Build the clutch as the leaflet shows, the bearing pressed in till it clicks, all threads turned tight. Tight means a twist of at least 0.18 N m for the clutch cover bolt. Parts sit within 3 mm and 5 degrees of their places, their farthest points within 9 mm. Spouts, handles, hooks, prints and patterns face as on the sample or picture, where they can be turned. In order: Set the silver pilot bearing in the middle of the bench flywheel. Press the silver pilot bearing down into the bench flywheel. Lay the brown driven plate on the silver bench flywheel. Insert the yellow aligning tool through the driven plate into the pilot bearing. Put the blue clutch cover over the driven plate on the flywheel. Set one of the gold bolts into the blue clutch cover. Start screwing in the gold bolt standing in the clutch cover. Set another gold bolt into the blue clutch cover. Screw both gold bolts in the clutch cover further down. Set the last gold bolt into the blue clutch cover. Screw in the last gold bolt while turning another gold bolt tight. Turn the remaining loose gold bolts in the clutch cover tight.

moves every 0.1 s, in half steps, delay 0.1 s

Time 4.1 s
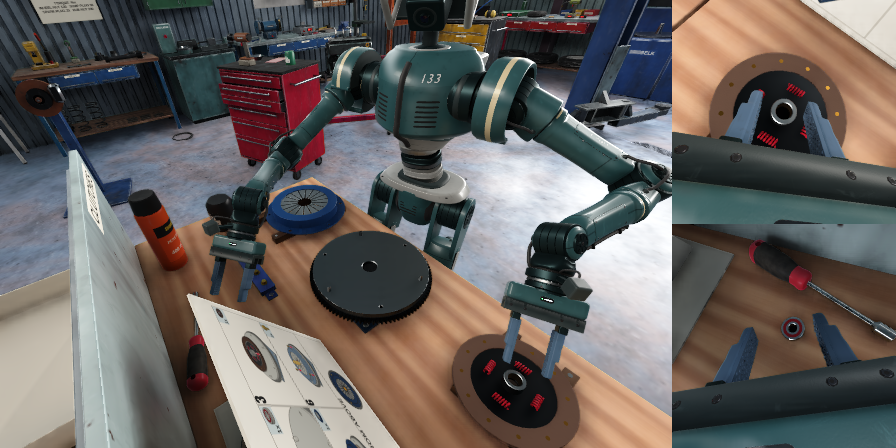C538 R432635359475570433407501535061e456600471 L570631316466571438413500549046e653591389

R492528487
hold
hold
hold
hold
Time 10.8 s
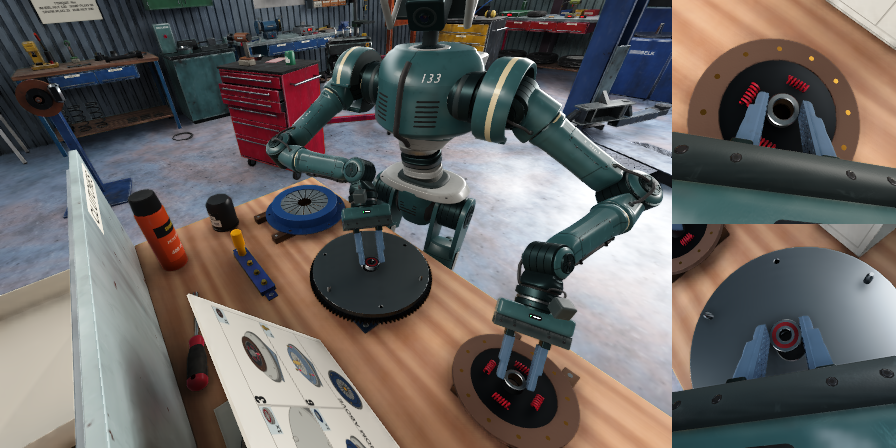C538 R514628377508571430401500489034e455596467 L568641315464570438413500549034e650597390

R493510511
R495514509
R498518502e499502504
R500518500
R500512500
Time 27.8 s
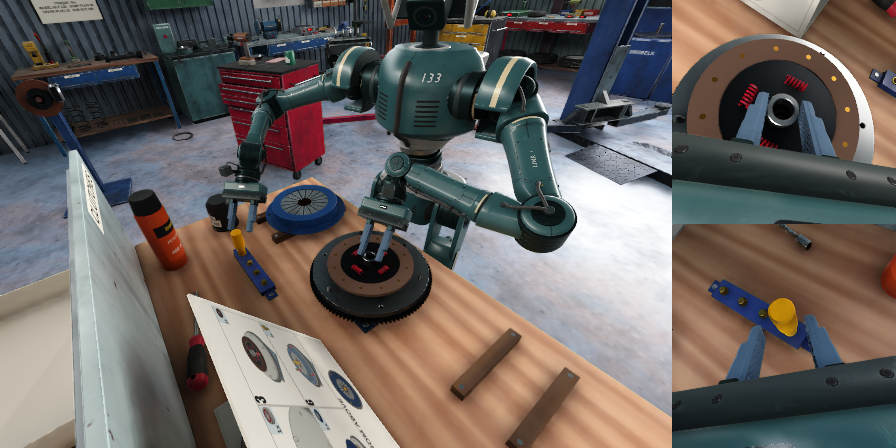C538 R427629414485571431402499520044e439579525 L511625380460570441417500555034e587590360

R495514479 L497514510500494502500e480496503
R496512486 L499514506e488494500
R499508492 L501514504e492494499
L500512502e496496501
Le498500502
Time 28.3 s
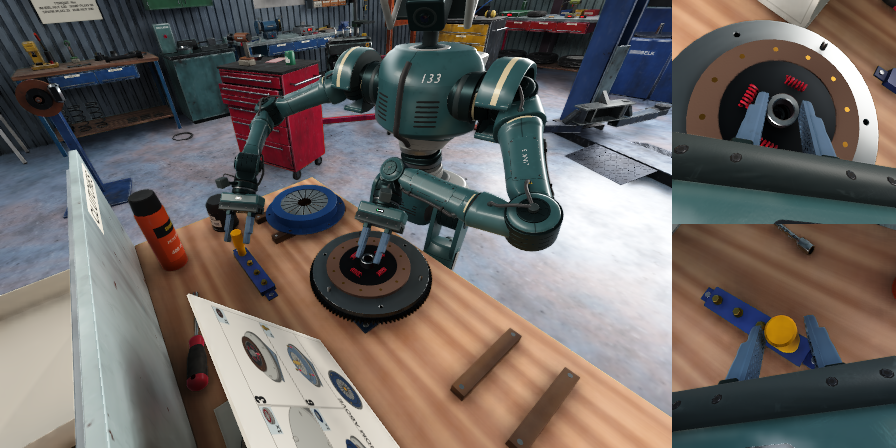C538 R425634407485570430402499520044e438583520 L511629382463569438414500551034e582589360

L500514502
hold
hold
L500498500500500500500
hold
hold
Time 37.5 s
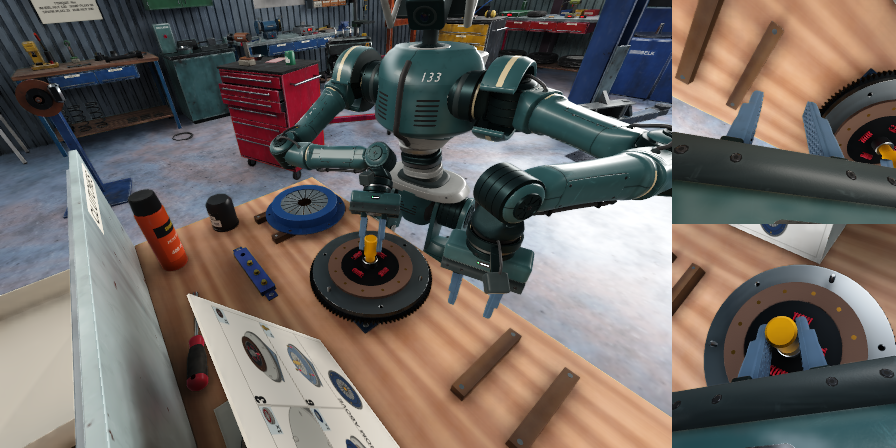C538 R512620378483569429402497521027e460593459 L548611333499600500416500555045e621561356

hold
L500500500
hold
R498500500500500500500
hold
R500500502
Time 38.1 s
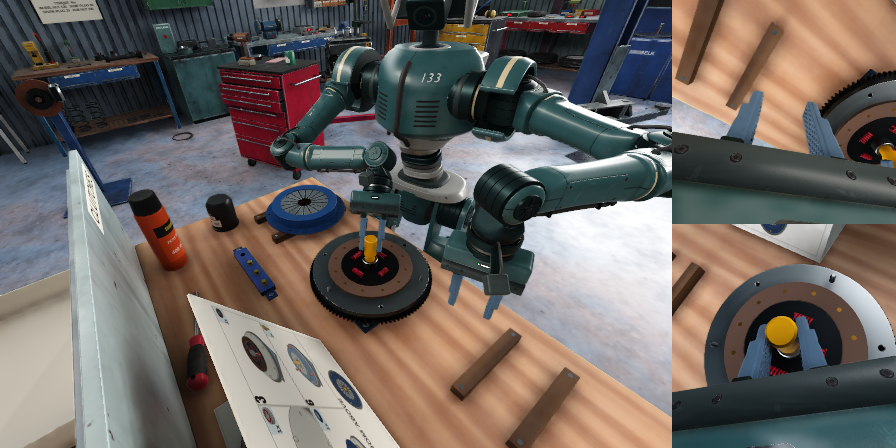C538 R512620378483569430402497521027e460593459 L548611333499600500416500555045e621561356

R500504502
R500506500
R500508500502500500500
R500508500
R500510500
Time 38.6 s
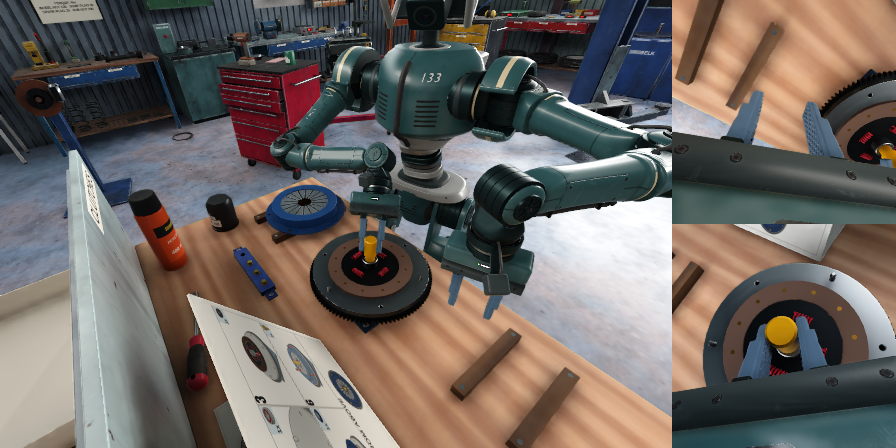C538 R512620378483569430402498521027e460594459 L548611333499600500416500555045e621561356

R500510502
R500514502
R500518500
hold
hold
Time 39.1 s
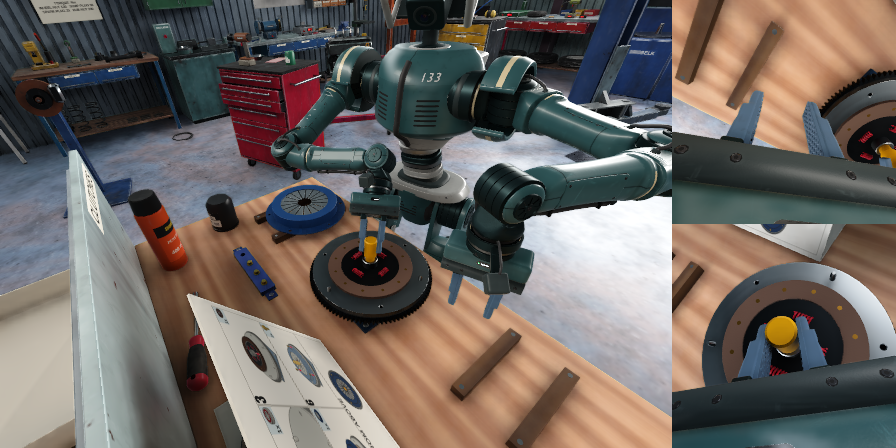C538 R512621378483569429402498521027e461594460 L548611333499600499416500555045e621561356

R500510500502500500518 L488502532
R500504500 L479502568
R498496498 L473500593
R501492504 L469498606
R505484518 L467498610
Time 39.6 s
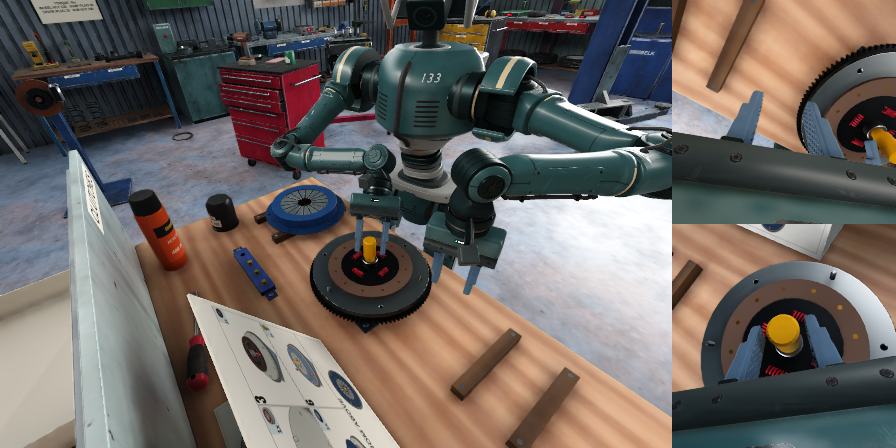C538 R512621378483569430402497521045e461594460 L544611349499600499416500555045e620561356

R505474534502500498500 L465500612
R492466558506502497500 L465502612
R475466578511504494500 L467502610e444498488
R450486586517506490500 L465500610
R427508585521508489500 L461502609
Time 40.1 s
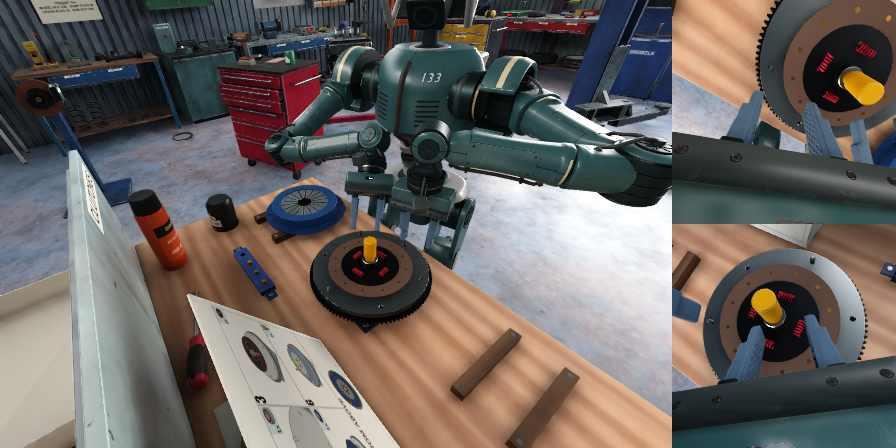C538 R509614393485574434403500523045e456593464 L535611379499600499416500555045e609562353

R414522579525510488500 L452508606
R409526574524510486500 L446512601
R409524574522510487500 L439516596
R412520577523510489500e464470604 L432520591
R415518581523510491500e472462601 L428524587
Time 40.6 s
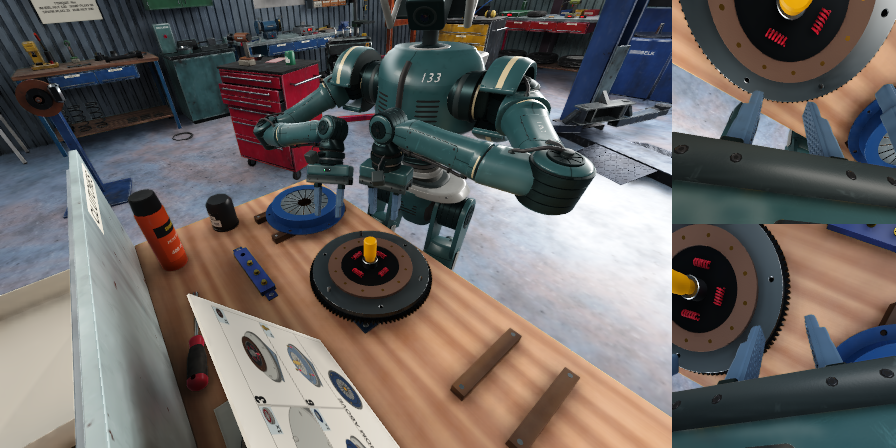C538 R488619412489586451405505531045e442590490 L523613405500600499416500555045e579565354

R419516584523512491500 L427524585
R426514589525512490500 L425524585
R433510596525510490500 L425524583
R440510602523510493500 L427526583
R444508605523512495500 L427526581
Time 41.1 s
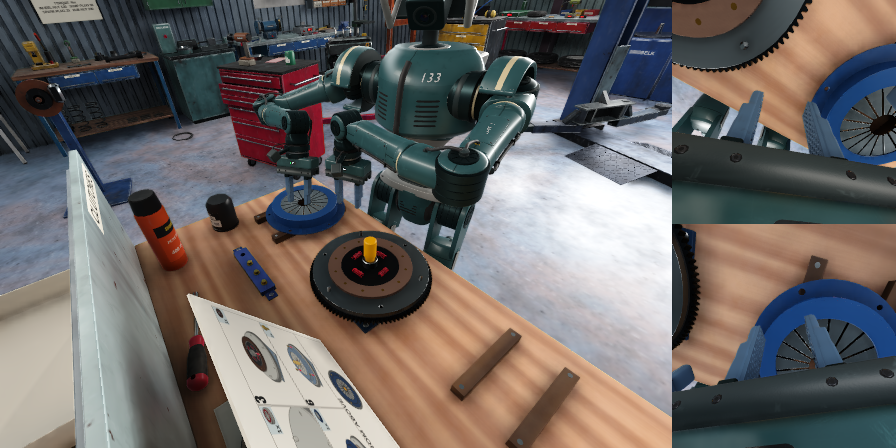C538 R464623439494597475410505543045e438580519 L501620431500600500416500555045e550569369

R449508606521510495500 L434530574
R450510604521510493500 L442532563
R455512595521510493500 L463538540
R461518582520508495500 L480540517
R474528556514506496500 L495526505
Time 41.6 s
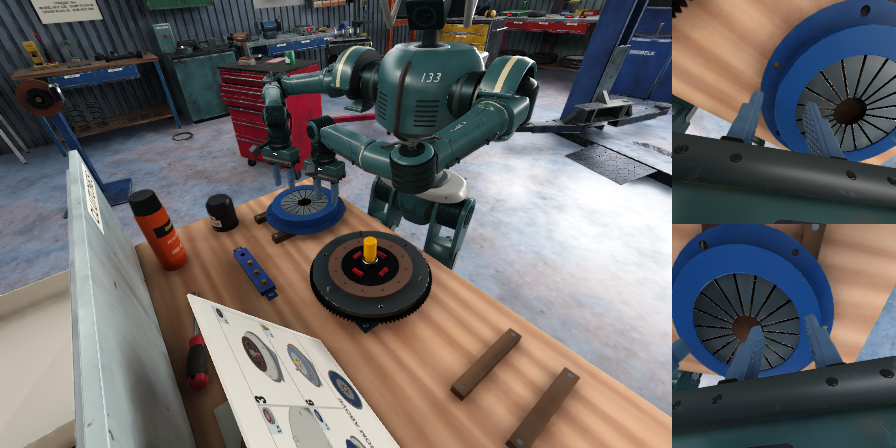C538 R451626467498600495415501552045e443568543 L487629447500600500416500555045e534573387

R486536530508504497500 L498508500
R495524511504502499500
R498508502
hold
hold
R497512496 L503512510
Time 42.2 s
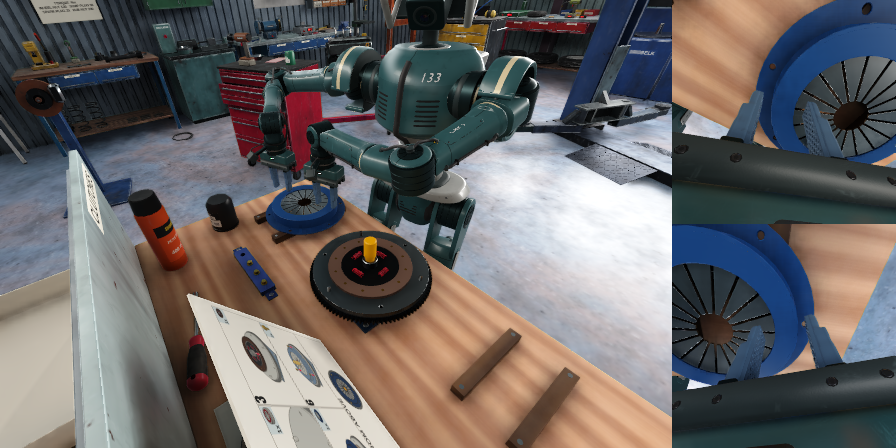C538 R448632473500600500416500554045e445565547 L486632448499600500416499555045e533575388

R495524495 L507524517
R495526497 L506526513
R500522498 L503522506
R500518500 L500518502
R500514500 L500514500
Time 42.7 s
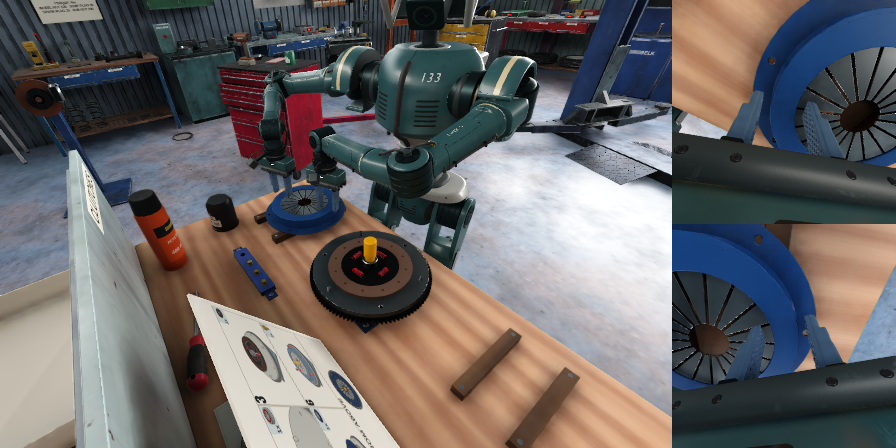C538 R447637472500600500416500554045e445568546 L487636450499600500416499555045e533578389

L500508500
hold
hold
R500506500500500502460 L500508500500500498460
R500506500500500502460 L500508500500500498460
R500506500500500500460 L500508498500500498460
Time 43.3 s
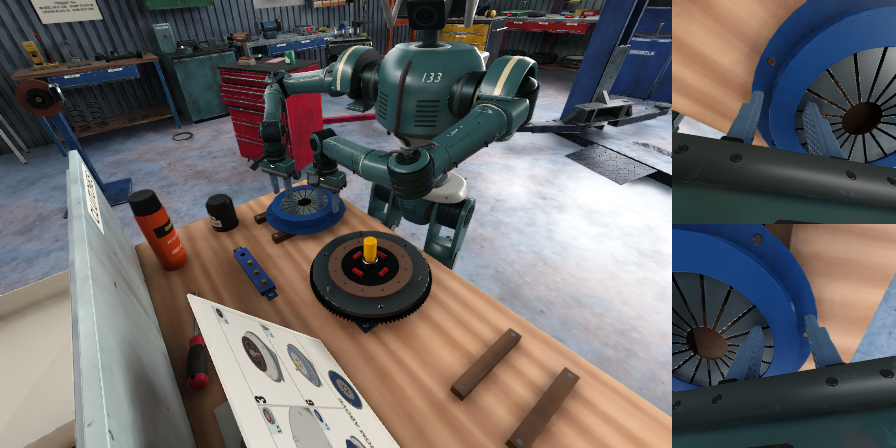C538 R447638472499600500416499554044e445568546 L487638450499600500416499555044e533578389

R494506503502502500464 L502508498498500498465
L500508498
R502506500500500500500
hold
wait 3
R502494500 L500494498
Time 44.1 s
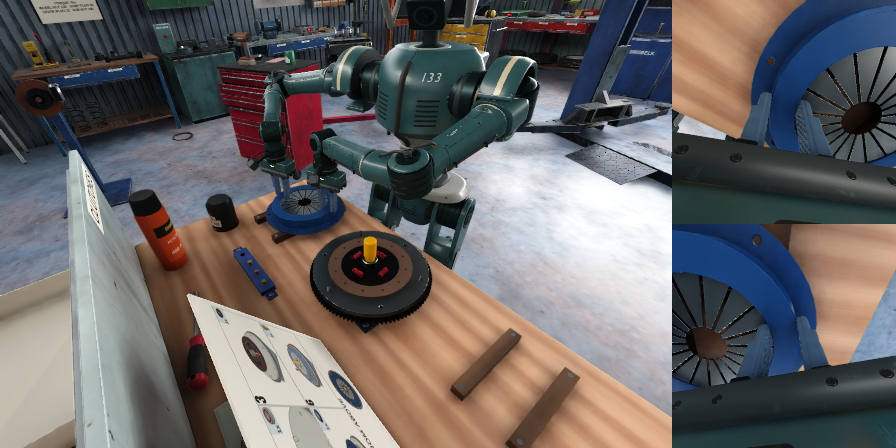C538 R447638472499600500416499554029e445568546 L487637451499600500416499554029e533578389

R502478500 L500478498
R502454500 L500452498
R502428500 L502428500
R502408500 L500402502
R500392500 L500388502500500500500
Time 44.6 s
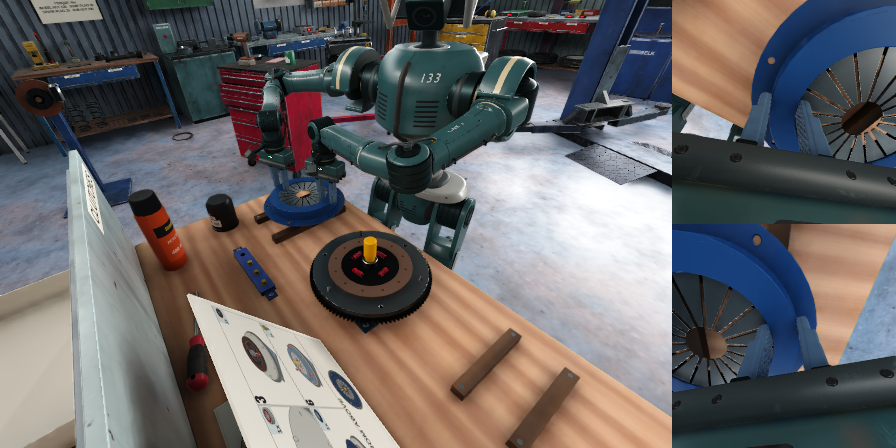C538 R447628472500600500416500555029e445566547 L487627450500600500416500555029e532574389

R500390500 L498388502
R502402500 L500398502e495424495
R502420498e493492491 L502418502e501426496
R502438498e493488491 L500434502e504444497
R502464498 L500460500e502466500
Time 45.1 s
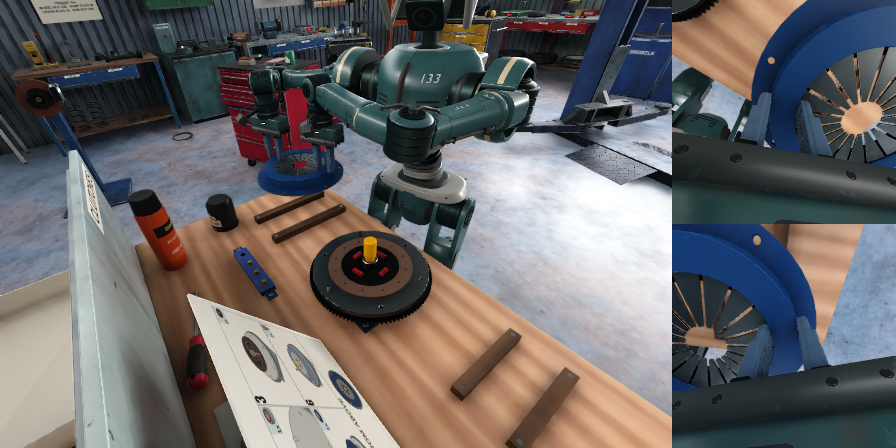C538 R447604472500600500416500554029e444562546 L487604450501600500416501554029e530558388

R502488500e497500496 Le502488498
hold
hold
hold
B501503499
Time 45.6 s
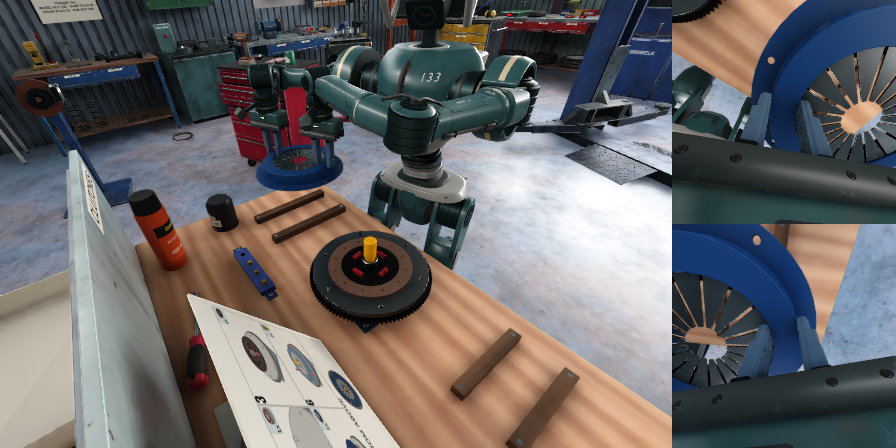C538 R447600472500600500416500554029e444561546 L487600450501600499416501555029e531554388

L500492502 B502509496
B503516494
B504522492
B505527490
B505531488
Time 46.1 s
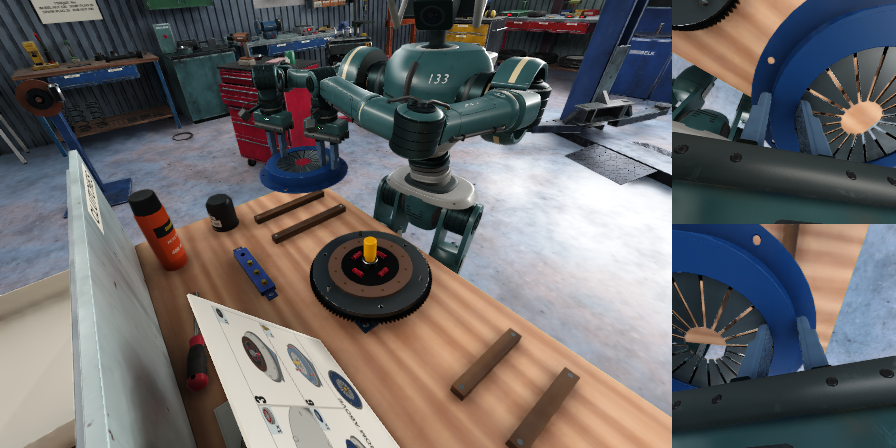C538 R452600468500600500417500556029e449561543 L491600445501600499417501556029e533554384

B506533488
B507534488
B507533487
B506532487
B505529489
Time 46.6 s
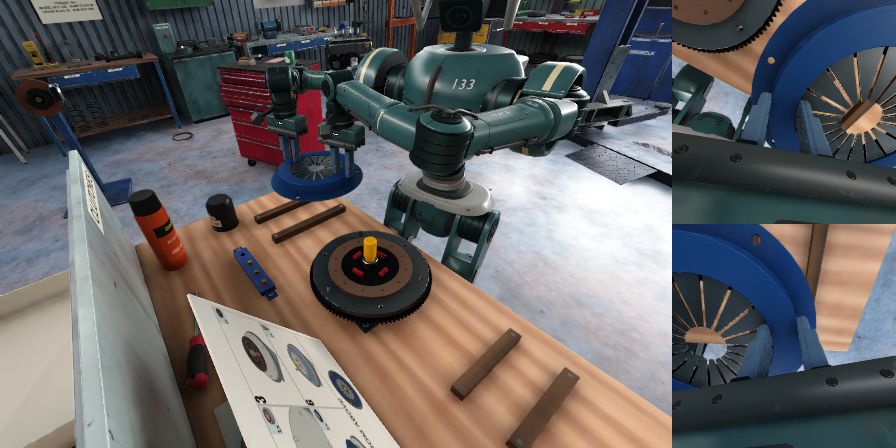C538 R463600459500600500420500560029e463561533 L501600434501600499420501560029e539554371

B504525491
B504520492
B503515494
B502509497
hold
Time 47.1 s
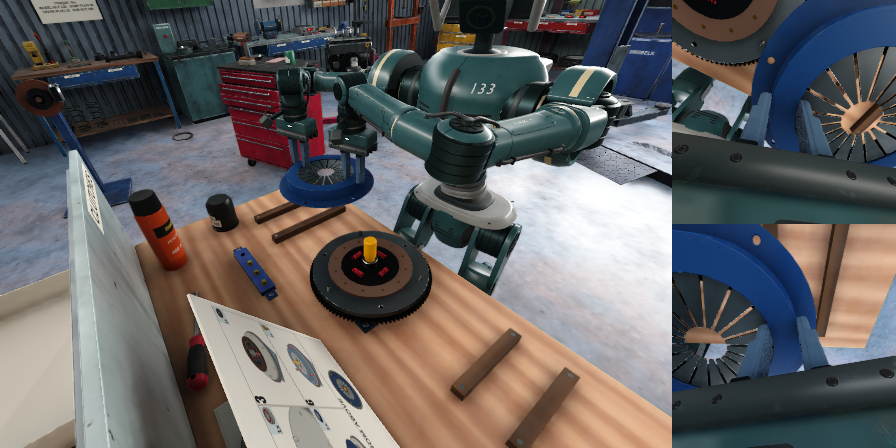C538 R469600452500600500422500562029e473561526 L507600426501600499422501563029e544554361

hold
hold
hold
hold
R509492491500504500500 L506492487500504500500
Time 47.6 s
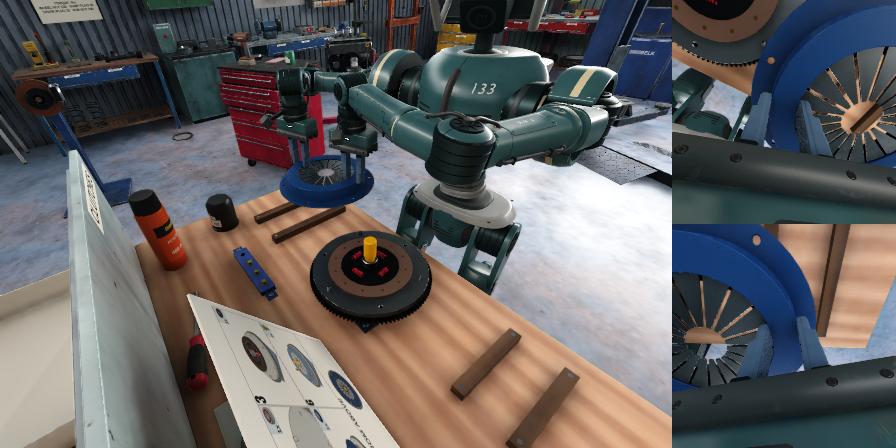C538 R469600452500600500422500562029e474561526 L507600426501600499422501563029e544554361

R516494482500508500500 L508494471500508500500
R525498466500510500500 L513496452500510500500
R532500453500512500500 L521500436500512500500
R542498437500516500500 L525500420500516502500
R548496426500518500500 L527498405498520502500
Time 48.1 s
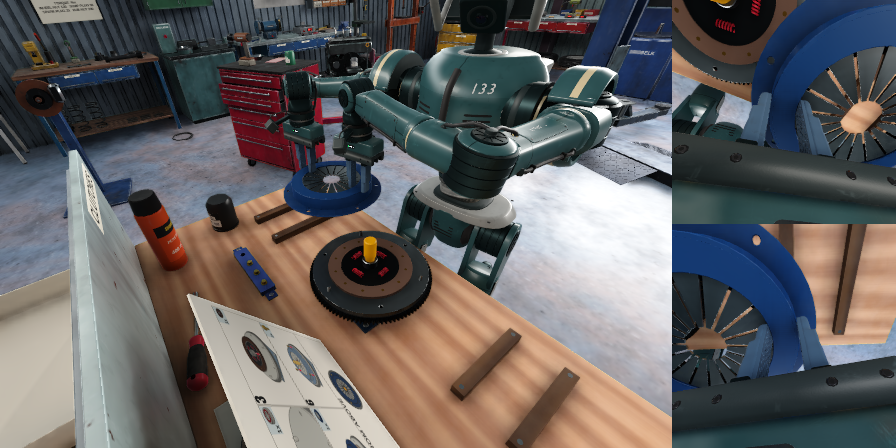C538 R475601443500600500428500570029e469564518 L510601414501600500428501570029e549555352

R551496422500520500500e462510402 L530494397498520500500
R553494422502520500500e466482402 L530494399498520500500
R554492424502522500500e472468403 L528492401498520500500
R552492426500522500500e482476404 L527492403498520500500
R547492431500518498500e491478410 L524492414498518500500
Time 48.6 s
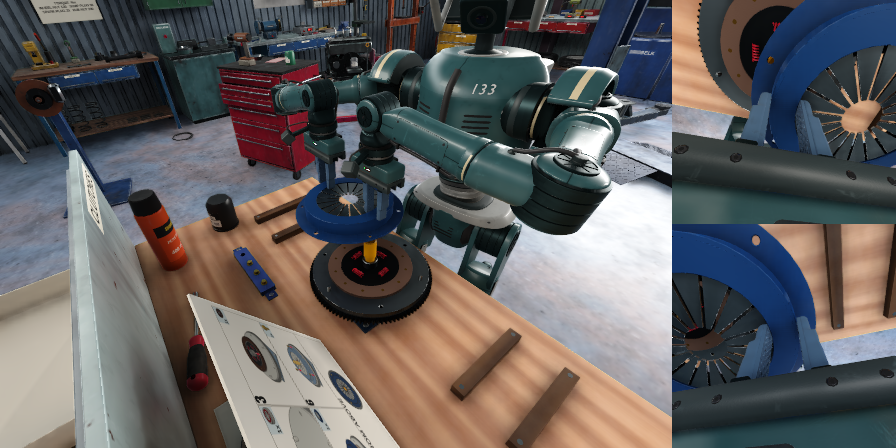C538 R490602422499600500444499583029e460565491 L517602387501600500444501583028e566557333

R542492439500516498500e497476422 L521494422498516500500
R535494449500516500500e501484433 L519494435498514500500
R532496455500514500500e505494439 L518496443498512500500
R527500462500512500500e507500449 L513500452498512500500
R522508471500512500500e507504461 L510508460498512500500
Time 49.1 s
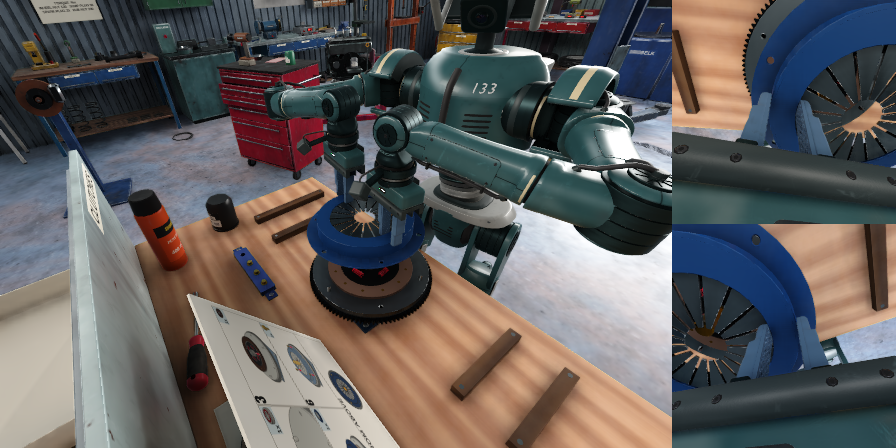C538 R500602406499600500456500590029e459561469 L522602368500600499457501590028e582557324

R513514480e503508479 L508514473
R505518489e503510490 L506518485
R501518496e501508496 L503520493
R500516502e500508502 L502518498
R498512502e499508506 L502512500
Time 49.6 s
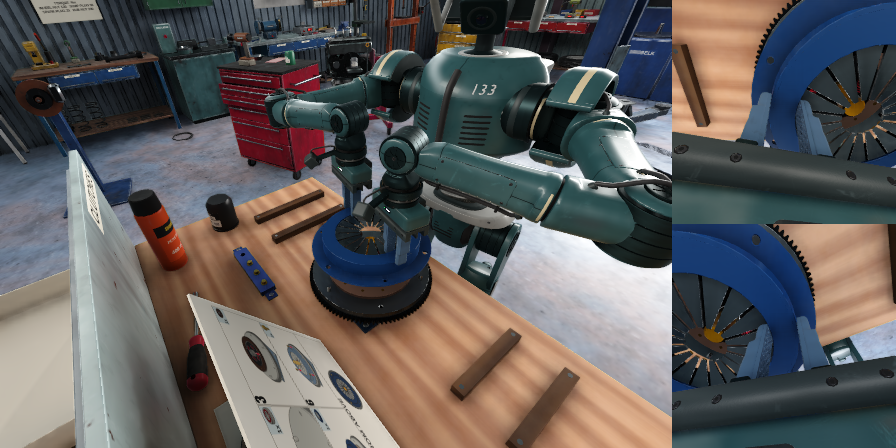C538 R503609401499600500460500592029e461564462 L523608362500600499461500592028e587561322

R499510504e499506506 L502510502
R497504505e499504506 L500504502
R497496505500502500500e499500506
Re499496504
hold
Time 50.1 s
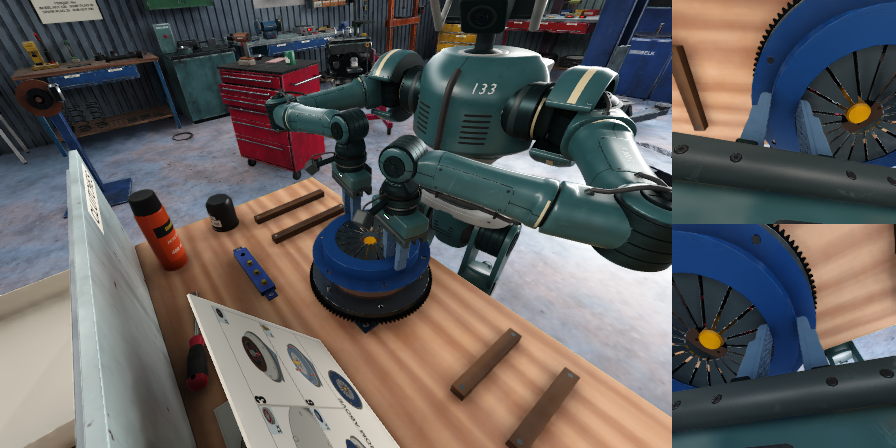C538 R503612401499600500460500592029e461566463 L523611362500600499461500592028e587562322

hold
R501500504500504500500 L500498500498504500500
R503508508500506500500 L498508500498506500500
R501516508502506500500 L498516502
R499518504 L498520502
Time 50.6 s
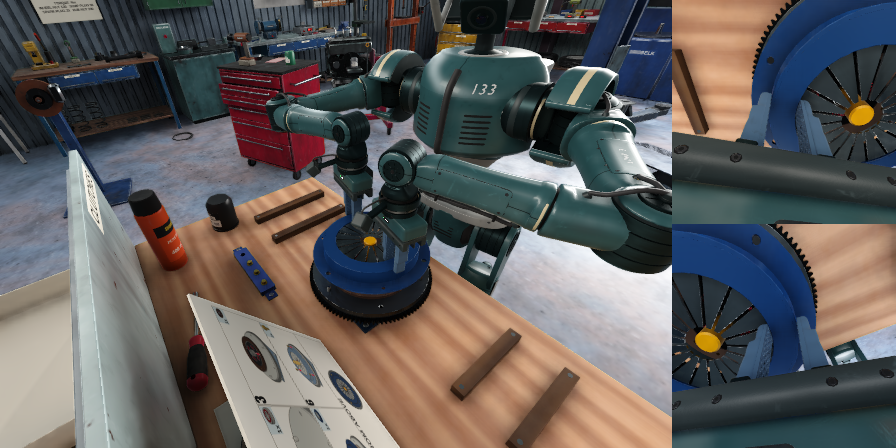C538 R504614402499600500462500593029e461567463 L523614362500600499463500593028e587563322

R496520503 L500520502
R499518504 L500518502
R499514504 L500514502
R499510504 L500510502
L500502502
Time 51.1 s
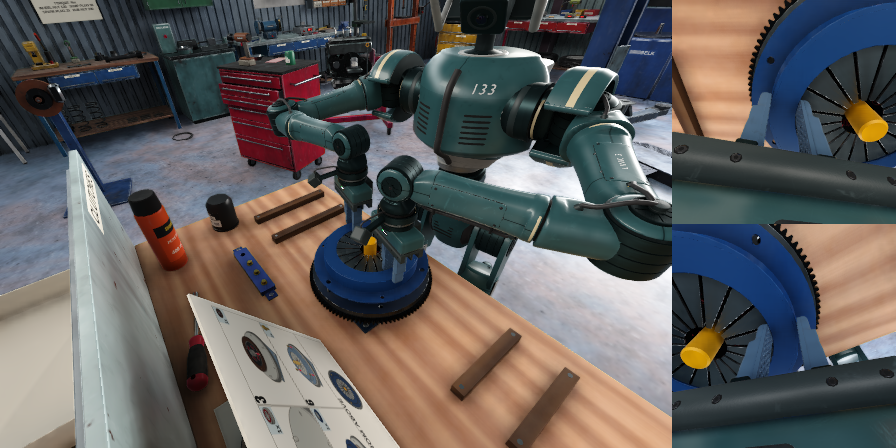C538 R504620402499600500463500593029e461570463 L522620362500600499463500593028e587567323

R499496504
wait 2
R498498502500500500500 L502498502
R498502502 L503504504
R499504504 L501508504
R498502502 L500508502
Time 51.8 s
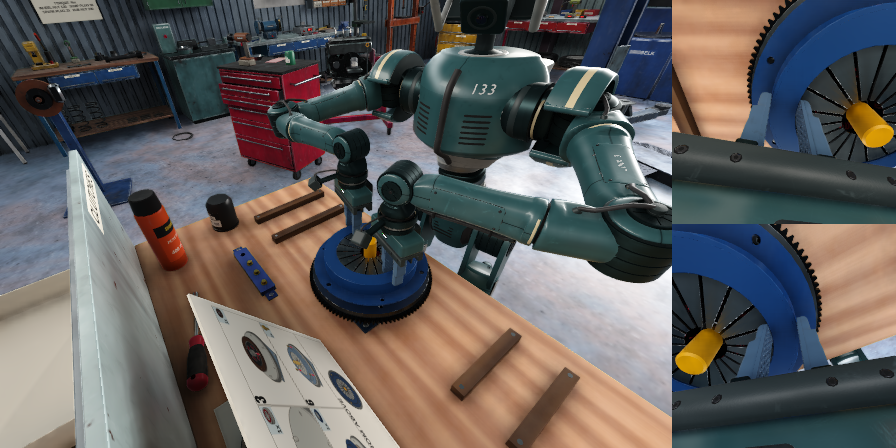C538 R504622402499600500462500593029e461572464 L523622362500600499463500593028e587568323

R498504502 L502508502498500498500
R498504502 L502506502
R498506502 L503508504
R499506504 L503510504
R501518504 L500520502
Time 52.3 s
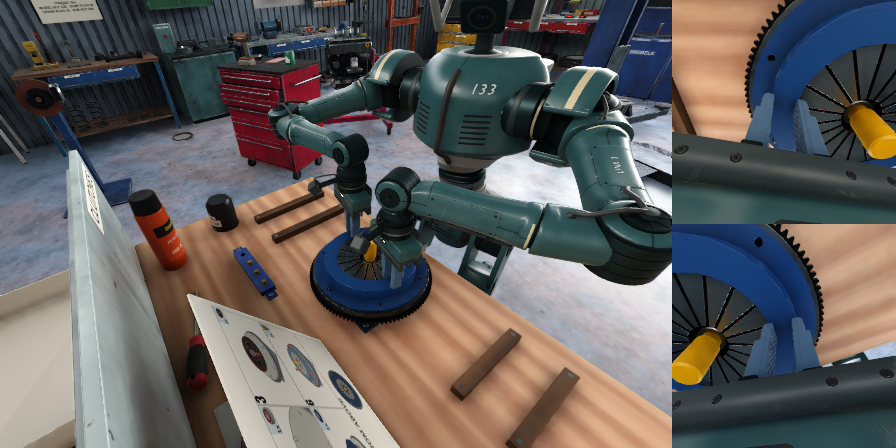C538 R503625402499600500463500593013e461573464 L522625362500600499463501593014e587569323

R500518502 L500518500
R498500500 L499500496
hold
hold
hold
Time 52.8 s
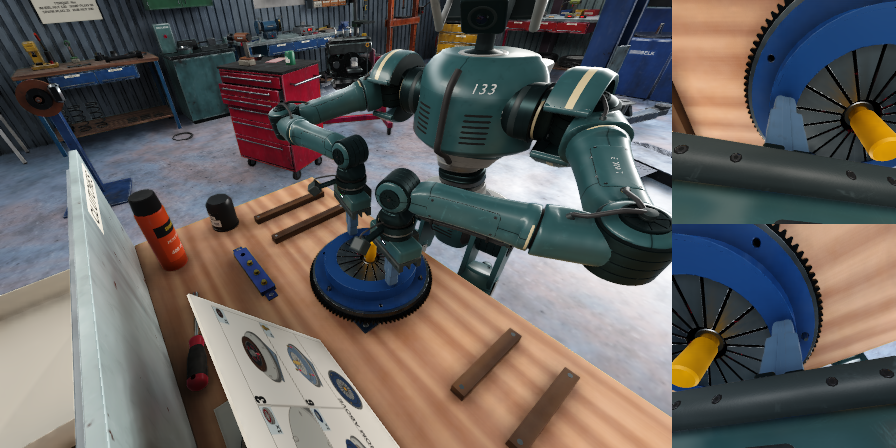C538 R503626402499600500463500593000e461573464 L522626362500600499463501593000e587570323

hold
R500486500500500500522 L500486500500500500522
R498472498500496500500 L502472500500496500500
R481470493500480500500 L509462491500478502500
R457480482500462500500 L519462479500458502500
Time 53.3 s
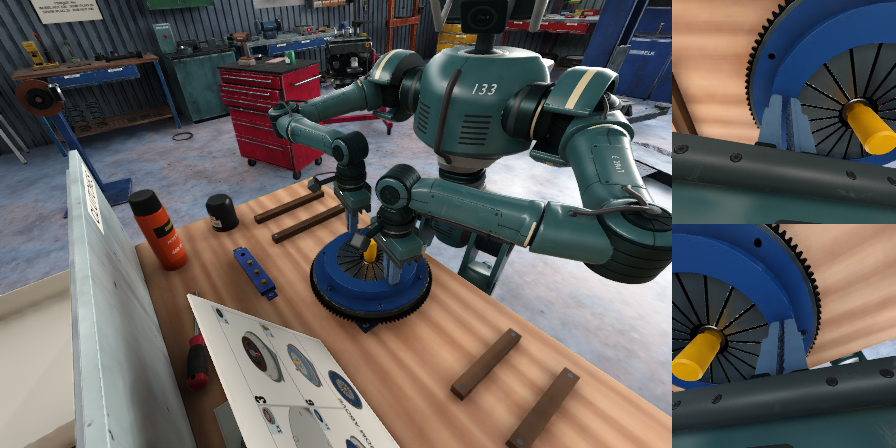C538 R503623402499600500462500592008e461572464 L522623363500600499462501592012e587568323

R431500471500452500500 L535466459500444502500
R412516466498450500500 L547472445502438500500
R406524463498446500500 L550476442502436500500
R406526463500442500500 L545480447500436502500
R406526463500438500500 L542480452500436502500
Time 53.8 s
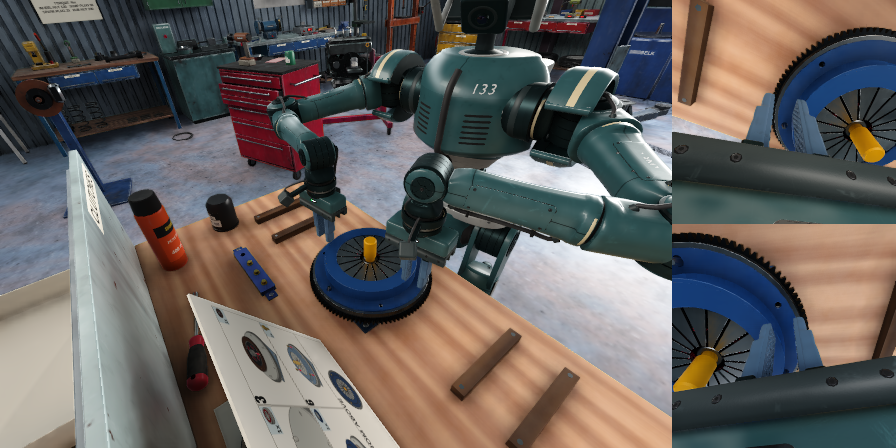C538 R484623395499600500426500568022e461570466 L532614351500600499421500561022e601565319

R406526463498438500500 L542482452500436500500
R406526463498442502500 L544482451500436500500
R408528463498446502500 L543482449502436500500
R419528467498450500500 L545482447502436500500e559486502
R431530471498454500500 L546480443500434500500e559484504
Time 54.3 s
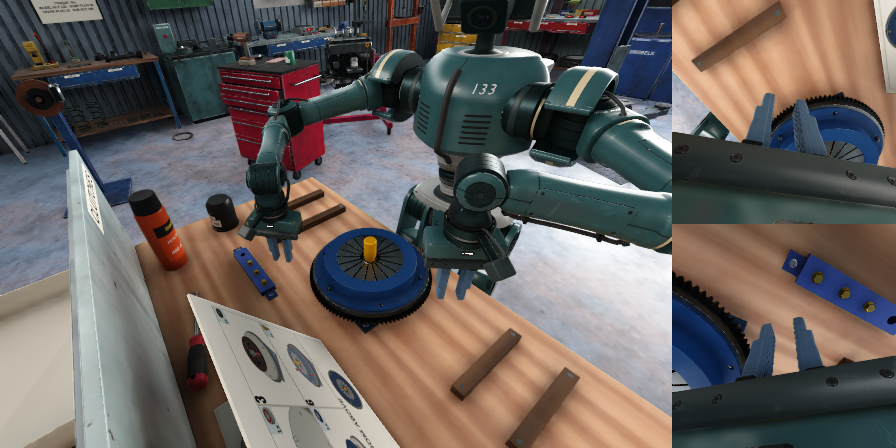C538 R458631385500600500402500519022e462571460 L544609337499600500400499505022e617563318

R453534480498464502500 L547484447500434500500e555488506
R476534489498474502500 L542494454502438500500
R491522495498486502500 L528508468500454500500
L514522484500470500500
L505518493500486500500
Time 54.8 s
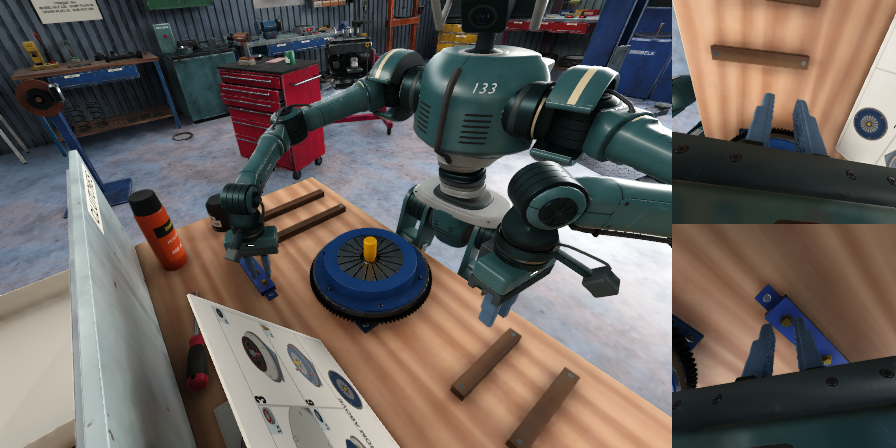C538 R447639380499600499401499490022e465573453 L555607324499600500414499450022e630561319

R500498498500500500500 L502506498500496500500
hold
hold
R500514500500500500495
R500526502
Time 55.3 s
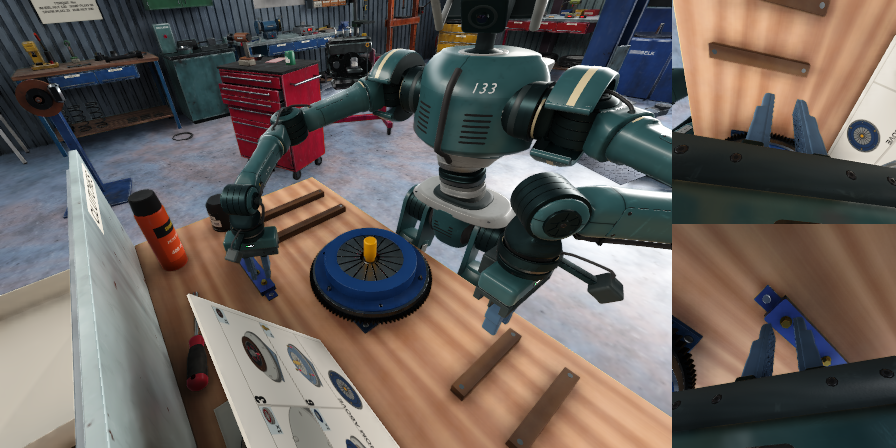C538 R447639380499600499401499489022e465573453 L555609324499600500417499444022e631561320

R498526502
R498520500
R500518500
R500514500
hold
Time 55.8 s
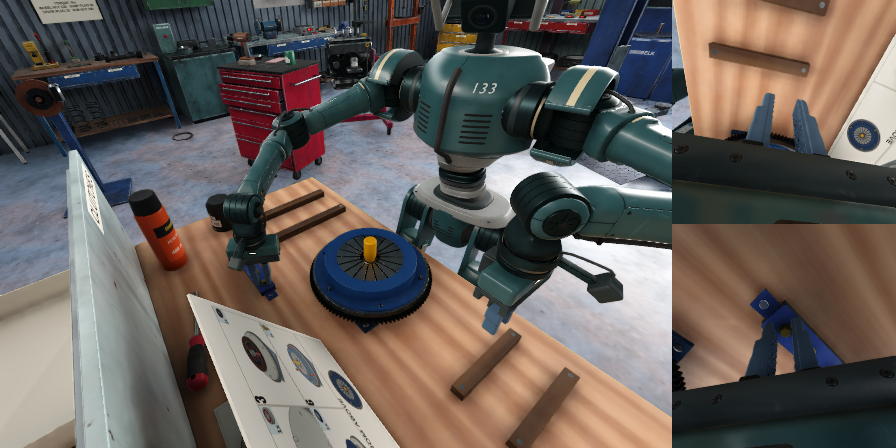C538 R447645380499600499401499489017e466576452 L555609324499600500417499444022e631561320

R500502500
hold
hold
R500500500502500498483
hold
R500498500500498500500
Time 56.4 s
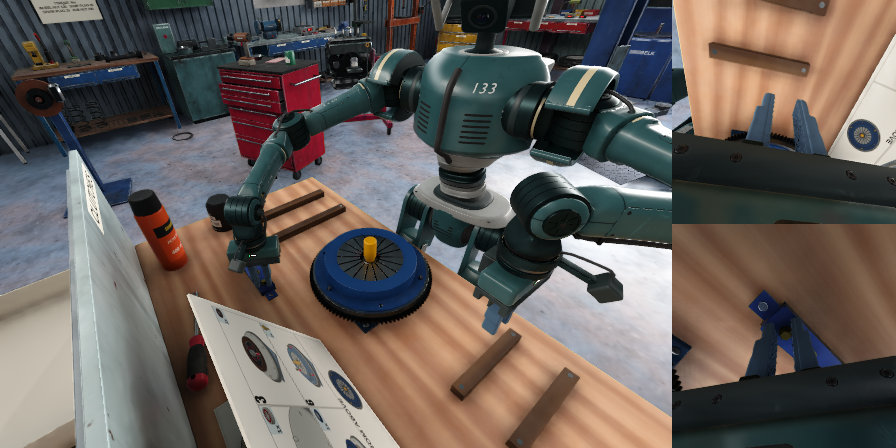C538 R447646381500600500401500489016e466576452 L555609324499600500417499444022e631561320

hold
R500500500
hold
hold
R500482500
R504464497
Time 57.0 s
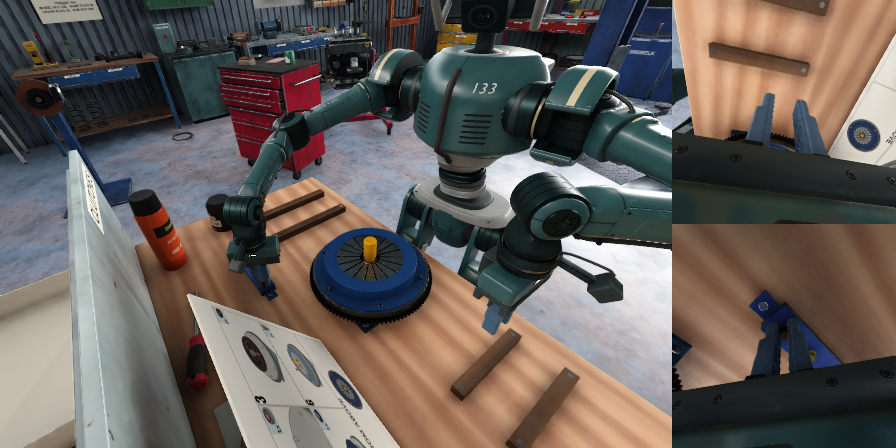C538 R447645381500600500401500488010e466576452 L555609324499600500417499444022e631561320

R528446486500494500500
R559438473500488500500
R583442462500484500500
R595454456500482500500
R598458454500482500500
